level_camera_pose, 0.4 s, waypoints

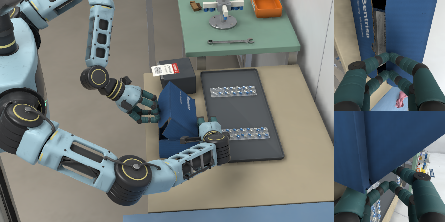R 83 1101 1270, -9 42 90, -4 -91 42, 0, tips 18 -4 131, 19 7 131, -19 5 131, -19 -6 130. L -68 1047 1275, 76 64 1, 64 -76 1, 0, tips 19 5 130, 19 -6 131, -19 -6 130, -19 5 130. Base. Camera 1961, -2 63 78, 100 3 0
R521775567491542590496409542000t500500500i500500500m500500500r500500500 L483762569576564501564424501000t500500500i500500500m500500500r500500500 B500500500

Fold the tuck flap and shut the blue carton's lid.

R521775568491542590496409542000t500510495i500484492m500484492r500514493 L484762569576564501564424501000t500486493i500522487m500522488r500479488
